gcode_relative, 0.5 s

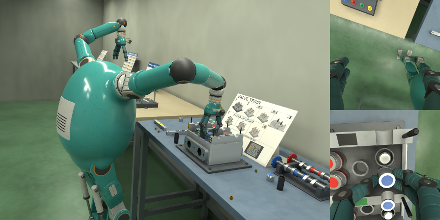R 295 -478 996, -6 0 -100, -96 27 6, 22, tips 0 -19 145, 12 21 147, -12 20 147. L 337 429 1256, 0 0 -100, 0 -100 0, 126, tips 0 75 145, 12 -74 147, -12 -74 147. Base. Camera -671 -1289 1400, 62 74 -24, 78 -63 7

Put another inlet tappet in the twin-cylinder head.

T1 G91 G1 X1.4 Y0.6 Z-4.2 A0.0 B0.0 C0.0 S7.3
